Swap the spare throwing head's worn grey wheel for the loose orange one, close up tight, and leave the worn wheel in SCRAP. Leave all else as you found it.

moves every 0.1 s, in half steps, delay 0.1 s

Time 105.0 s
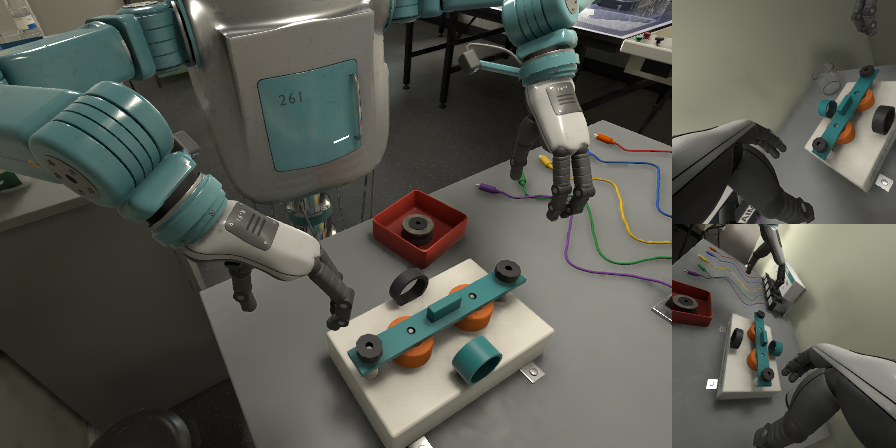C541 R479581311500600501598500482078t515500624i521594626m504593625e394538349 L559581354500600499480501598077t515499624i521407625m504407625e596534438

hold
hold
hold
hold
hold
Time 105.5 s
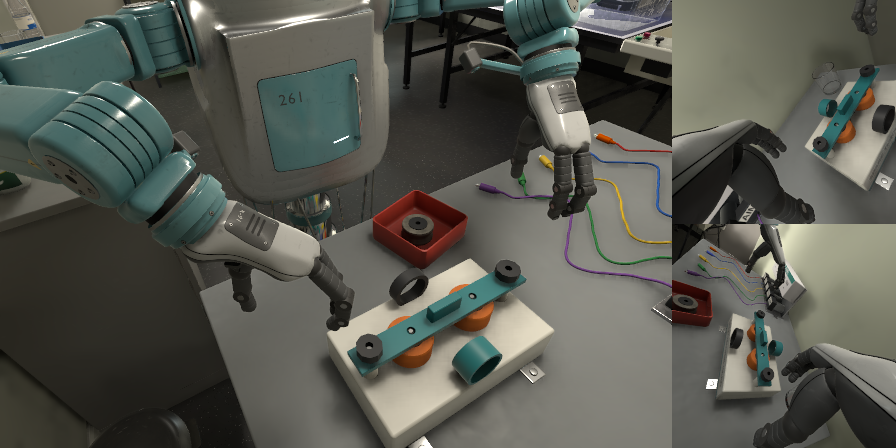C541 R479581311500600501598500482078t515500624i521594626m504593625e394538349 L559581354500600500480500598078t515500624i521407625m504407625e597533439

hold
hold
hold
hold
hold
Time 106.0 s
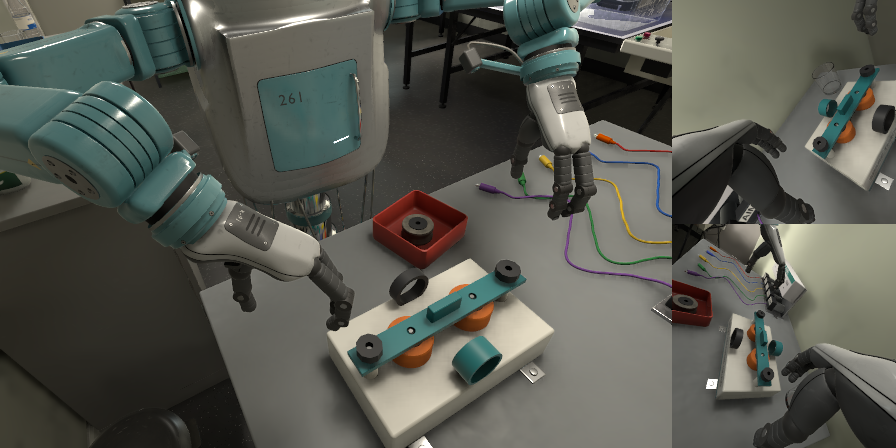C541 R479581311500600501598500482078t515500624i521594626m504593625e394538349 L559581354500600500480500598078t515500624i521407625m504407625e597533439

done
